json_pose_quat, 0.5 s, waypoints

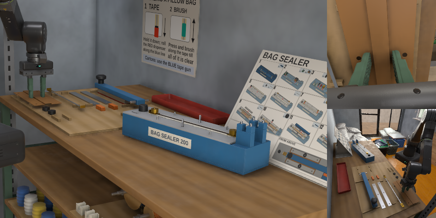R 521 324 33, 0 0 -100, -96 26 0, 32. Base. Camera -607 -1275 461, 73 64 -24, 67 -75 4
{"arm": {"position": [0.521, 0.324, 0.033], "rotation": [0.001, 0.607, -0.795, 0.000], "gripper": 0.032}, "base": [0.000, 0.000, 0.000]}

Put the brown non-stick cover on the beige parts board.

{"arm": {"position": [0.520, 0.322, 0.033]}}
